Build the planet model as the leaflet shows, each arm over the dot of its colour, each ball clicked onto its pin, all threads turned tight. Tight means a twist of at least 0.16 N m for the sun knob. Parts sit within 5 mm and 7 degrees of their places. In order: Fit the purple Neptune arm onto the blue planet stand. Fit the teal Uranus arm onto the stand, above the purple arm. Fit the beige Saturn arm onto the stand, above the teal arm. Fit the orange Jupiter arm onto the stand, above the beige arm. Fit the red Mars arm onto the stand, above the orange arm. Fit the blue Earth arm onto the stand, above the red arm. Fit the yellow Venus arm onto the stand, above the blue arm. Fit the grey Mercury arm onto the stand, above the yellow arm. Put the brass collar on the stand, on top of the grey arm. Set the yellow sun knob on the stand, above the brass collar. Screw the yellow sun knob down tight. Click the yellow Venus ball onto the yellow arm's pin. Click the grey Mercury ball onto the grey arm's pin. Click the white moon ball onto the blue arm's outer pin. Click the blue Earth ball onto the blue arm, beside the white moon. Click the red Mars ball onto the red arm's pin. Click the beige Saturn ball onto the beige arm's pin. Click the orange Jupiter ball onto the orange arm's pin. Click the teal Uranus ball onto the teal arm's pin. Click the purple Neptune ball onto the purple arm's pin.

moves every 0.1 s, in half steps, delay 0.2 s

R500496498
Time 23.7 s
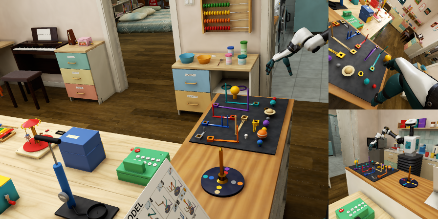C527 R636673642500600500410500543096t515488623i521606624m504606625r487607622l472604602e737602627

hold
Ri501500500r500489501l500498501
Ri502500500m501500500r500458494l502476507
Ri502500500m502500500r502437467l506446496
Rm502500500r503449447l507439468
Rr502477457l505461455
Rl501489465
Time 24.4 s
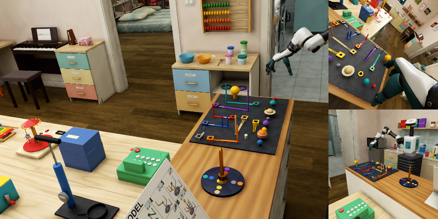C527 R636673642500600500410500543096t515488623i523605624m505606625r488563614l474577609e737602627

R499498496r500500496l500501484
Rr500500498l500501494
R501492496r500501495l501500497
R501480496r500501496e504490501
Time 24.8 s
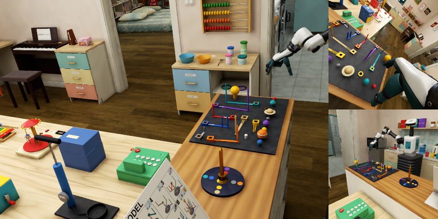C527 R636673642500600500410500543096t515488623i523606624m506606625r490540571l478539563e737602627

R501466496r500500498e502470498
R500452498r500500499e501452496
R500444498e499442492
R501444496e499444492
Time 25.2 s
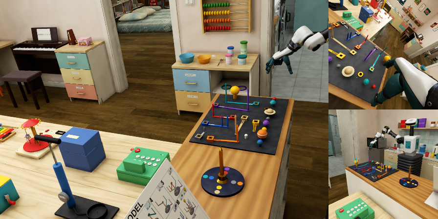C527 R636668642500600500410500543096t515488623i523606624m506606625r490540567l479539560e737596626

R499450496e499448494
R498458498e500458500
R498458500e500458500
R498458498e500460502
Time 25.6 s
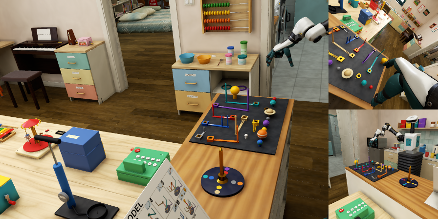C527 R637658641500600500410500543096t515488623i523606624m506606625r490540566l479539560e736583623

R499458496e500458502
R499454496e500456500
R498454498e500456500
R498456498e500458502
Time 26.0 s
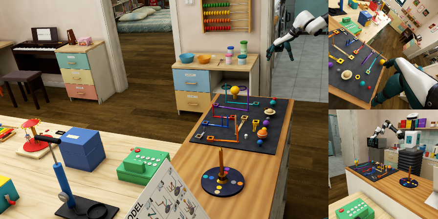C527 R636650642500600500410500543096t515488623i523606624m506606625r490540566l479539560e735573622

R498454498e502458502
R498454498e502458502
R498460498e501462504
R498470498e500472510
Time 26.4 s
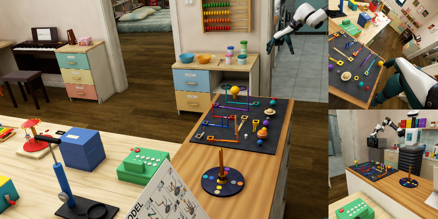C527 R636642642500600500410500543096t515488623i523606624m506606625r490540566l479539560e735565622

R498482498e502486511
hold
hold
hold
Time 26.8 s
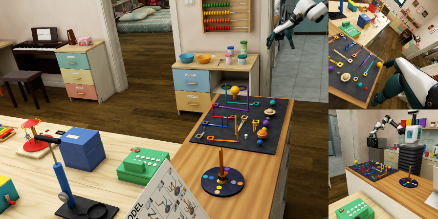C527 R636635642500600500410500543096t515488623i523606624m506606625r490540566l479539560e734558622

hold
hold
hold
B499498504
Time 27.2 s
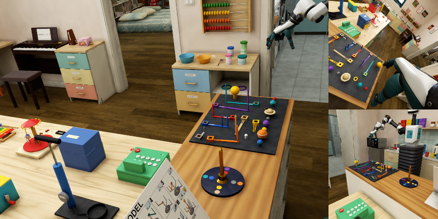C527 R636636642500600500410500543096t515488623i523606624m506606625r490540566l479539560e734558622

B498494510
B497490516
B495486522
B494482528
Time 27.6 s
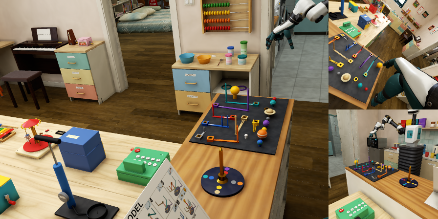C527 R635636641500600500409500542096t515488623i523606624m506606625r490540566l479539560e734558624

R502496498 B493478534
B492475540
B491472545
B490469550
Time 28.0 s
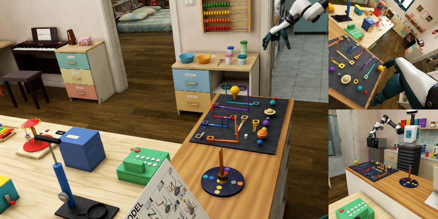C527 R631636641500600500406500534096t515488623i523606624m506606625r490540566l479539560e730558632

B489466554
B489463558
B488461561
B488460564
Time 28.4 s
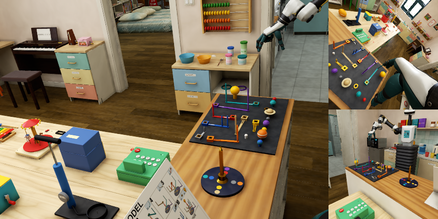C527 R622636639500600500402500520096t515488623i523606624m506606625r490540566l479539560e722558644

B488459566
B488458567
B487457567
B487457568
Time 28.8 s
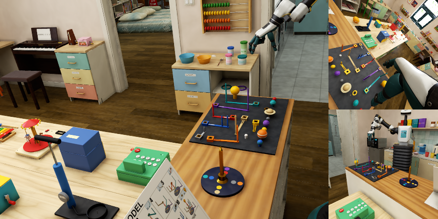C527 R611636635500600500400500501096t515488623i523606624m506606625r490540566l479539560e708558659

B487457567
B488458566
B488460564
B488461563
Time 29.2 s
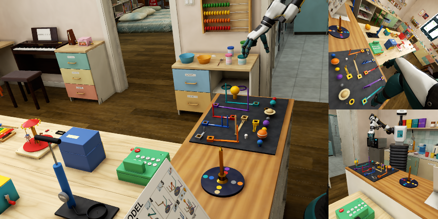C527 R601636628500600500402500481096t515488623i523606624m506606625r490540566l479539560e691558671

B489463559
B489465556
B490467552
B491470547
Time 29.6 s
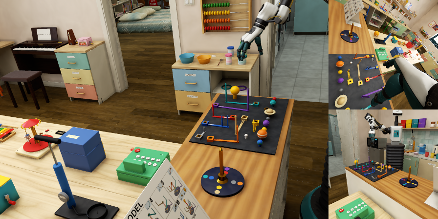C527 R593636620500600500407500463096t515488623i523606624m506606625r490540566l479539560e673558679

B492474542
B492477537
B493480532
B495484525
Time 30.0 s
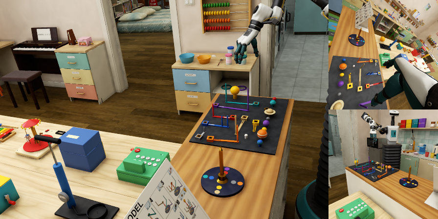C527 R587636614500600500413500450096t515488623i523606624m506606625r490540566l479539560e659558682

B496488518
B497492512
B499497506
hold
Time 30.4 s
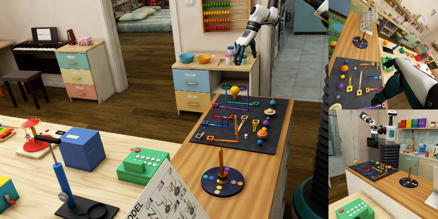C527 R585636609500600500418500443096t515488623i523606624m506606625r490540566l479539560e650558684

hold
hold
hold
hold
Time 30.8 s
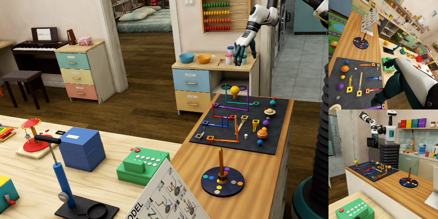C527 R585636608500600500418500442096t515488623i523606624m506606625r490540566l479539560e649558684

hold
hold
hold
hold
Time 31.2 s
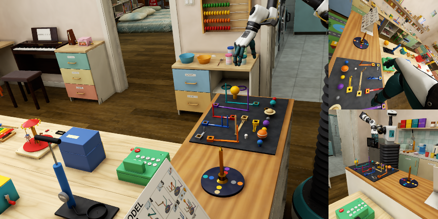C527 R584636609500600500418500442096t515488623i523606624m506606625r490540566l479539560e649558684

R500496500
R493490505502500502500
R481482513501500506500
R469472523502500511500
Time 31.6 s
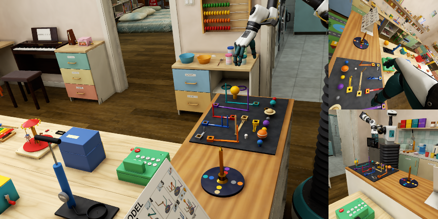C527 R584636608500600500418500442096t515488623i523606624m506606625r490540566l479539560e649558684

R457462535503500515500
R446452549505500519500
R440448562507502520500
R435446576509502520500
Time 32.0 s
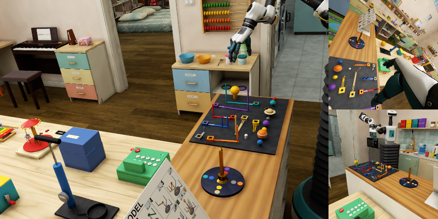C527 R577630615492600502418495442096t515488623i523606624m506606625r490540566l479539560e650563690

R435444588511504520500
R437448598513504519500
R441456609514504515500
R446468616514502511500
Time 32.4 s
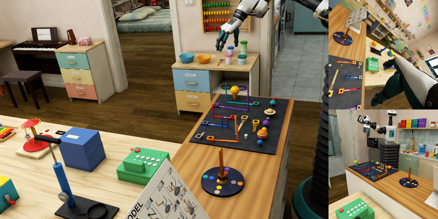C527 R563619632479597508419487443096t515488623i523606624m506606625r490540566l479539560e652573699

R454482620513500506500
R462500619514498501500
R469516612513496496500
R477534602512490492500
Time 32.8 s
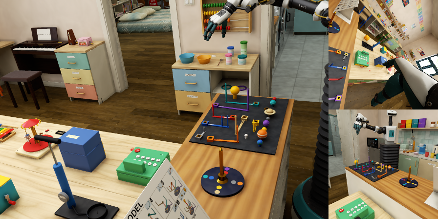C527 R553614653473595516419486443096t515488623i523606624m506606625r490540566l479539560e652585704

R485550583510486488500e481584492
R492564566509480485500e475576481
R498570544507474485500
R502576523503468484500
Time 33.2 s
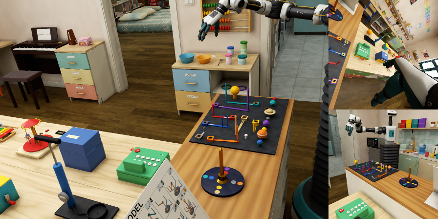C527 R548621675477595521422494437096t515488623i523606624m506606625r490540566l479539560e648603704

R505574505501466484500
R507574485497462485500
R509570471496460487500
R509560461496460489500
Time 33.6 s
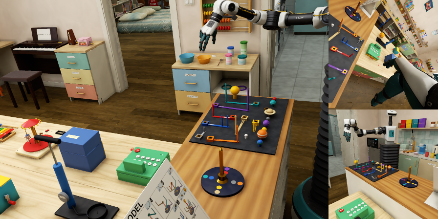C527 R547636681483597518437503422096t515488623i523606624m506606625r490540566l479539560e643617698

R510550455496462491500
R511542453493466495500
R510534457492470497500
R511524463494474497500
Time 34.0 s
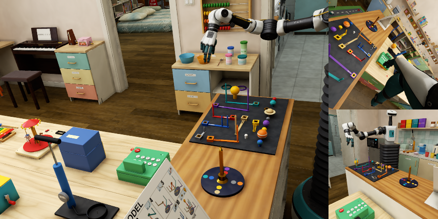C527 R548650674487599510461505408096t515488623i523606624m506606625r490540566l479539560e637626688

R510516469494480497500
R508508477496486499500
R506502487498492500500
R505498495
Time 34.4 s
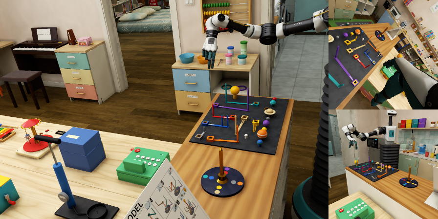C527 R549656666488599503479501402096t515488623i523606624m506606625r490540566l479539560e633629682

hold
hold
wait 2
R506494499
R509492498
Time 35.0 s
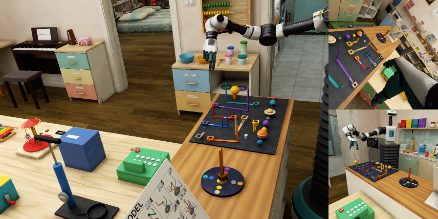C527 R550657664488599502483500401096t515488623i523606624m506606625r490540566l479539560e633629680

hold
hold
hold
hold
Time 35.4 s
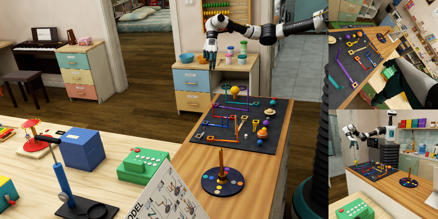C527 R550656664488599502483500402096t515488623i523606624m506606625r490540566l479539560e633629681

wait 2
R506488499500502500500t500511501i500485501m500488500
R506482499500506500500
R506500501500514500500t500513501i501487500m500488500
R506528499500522500500t500512500i501489500m500488500
R506564499500526500500t500512500i500489500m500488500
R504590499500528502500t500512500i500495500m500488500
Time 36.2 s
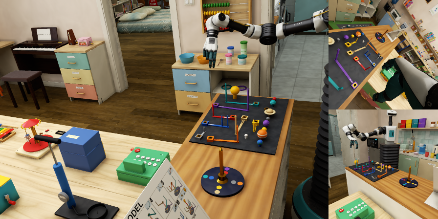C527 R550656664489599503476500403075t515501624i524589625m506593625r490540566l479539560e636630685

R504610499500526502500t500504500i500496500m500495500
R504614499500522502500t500504500m500496500
R504618499500516500500i500497500l500500499
R502620498500514500500t500511499i499494499m500494499r500500498l500500498
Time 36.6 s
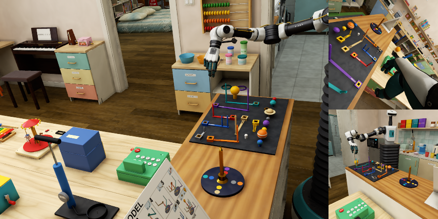C527 R551672664489599505460500408053t515512624i524581625m506581625r490540566l479539560e642633691

R502614498500510502500t500503500i500498500m500498500r500500499l500501500
R502600498500506502500t500499500i500502500m500501500r500500501l500500501
R504582499r500500501
R505564497i500502500
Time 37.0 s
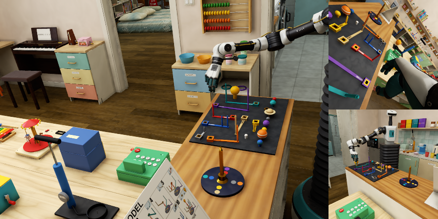C527 R551697664490599505451500413042t515519624i523576625m506576625r490540565l479539559e645644688

R502542498502502500500
R502524498t500499500
R502508498
hold
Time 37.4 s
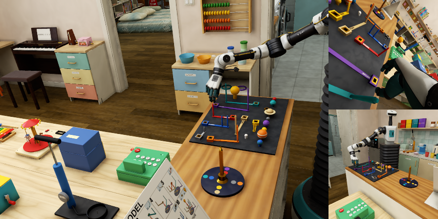C527 R551712664490599506450500413049t515515624i524579625m506579625r490540566l478539560e645650681

hold
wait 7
R502494498
hold
hold
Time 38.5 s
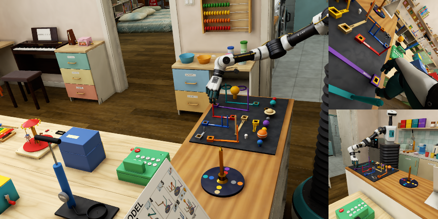C527 R551713664490599506450500414050t515514624i524579625m506579625r490540566l478539560e644651680

hold
R504508499t500505500i500495500m500495500
R504518499
R502528498t500505500i500495500m500495500
R502528498500500502500t500504500i500495500m500495500
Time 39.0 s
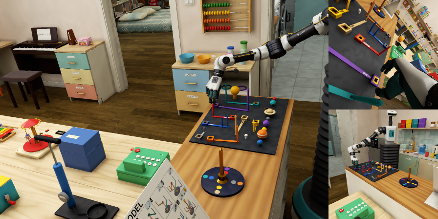C527 R551714664490599506450500414048t515515624i524578625m506578625r490540566l478539560e644651680

R502522498t500504500i500495500m500495500
R504512499t500504500i500495500m500495500
R502502498t500504500i500495500m500495500
R504500499t500504500i500495500m500495500
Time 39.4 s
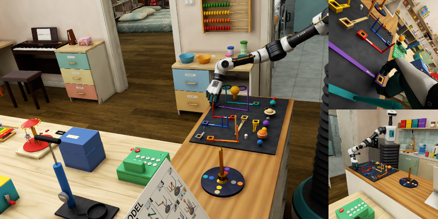C527 R550720664489599506450500414034t515522624i524571625m506570625r490540566l478539560e643653676

Rt500499500i500495500m501500500
Rt501511498i499496499m500496498r500500499l501500499
R504498501t502523493i499491497m500490496r500500497l501500497
Rt503532489i498486495m499486494
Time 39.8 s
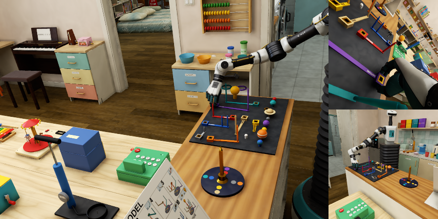C527 R550721664489599506450499414030t515522625i524567626m506568626r490540566l478539560e642653675

Rr500500497l501500497
R504490499i498484495m499485494r500500497l501501497
R504478499
R504456499500502500500r500500497l500500498
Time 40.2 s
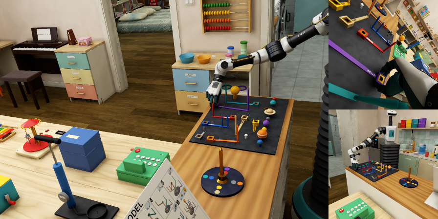C527 R550721665489599506450500414026t515526624i524567625m506567625r490540563l479539556e642653675

R505434497500506500500t503530489r500500497l500500498
R507420493500518500500
R513414486500534500500
R516422479500548500500r500501498l500501498
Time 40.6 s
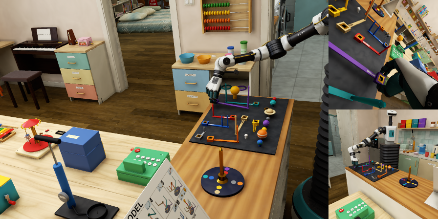C527 R551712664489599506447500415026t515526624i524567625m506567625r490540559l479540553e645651680

R519434473498556500500
R518448471498560500500
R518458471498562500500r500501499l500501499
R516468470498562500500
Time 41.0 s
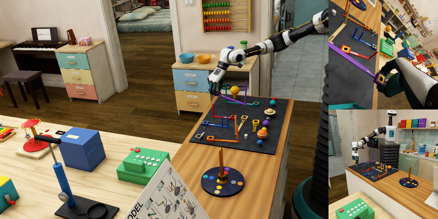C527 R554697660492599510419500441026t515526624i524567625m506567625r490541557l479541551e653646694

R516476470498562500500
R516480470500564500500m499485495r499502499
R517486473500564500500
R515492474500560498500
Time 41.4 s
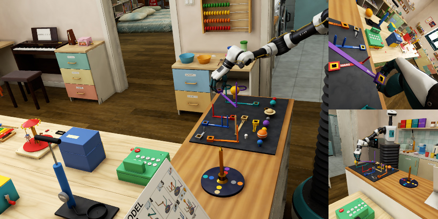C527 R556692655496599511403499475026t515526624i524567625m506567625r490542556l478541551e654651691

R515502476500556498500
R515510476500552498500
R512520480500542500500
R509524485502530500500
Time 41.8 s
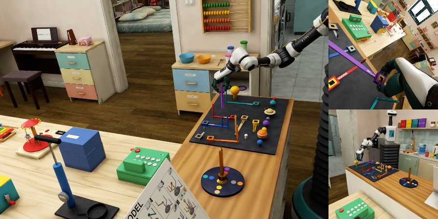C527 R560692650502599511402499521026t515526624i524567625m506567625r490543556l478541551e654666672

R507524493502518498500
R505516497
hold
R502500498
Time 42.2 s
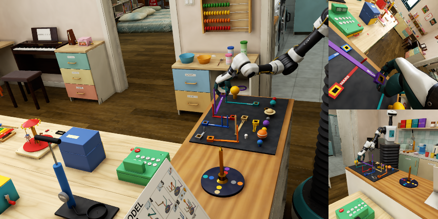C527 R561697648504599512406500535026t515526624i524567625m506567625r490543556l478541551e654670663

hold
hold
hold
B502503496
B507510489
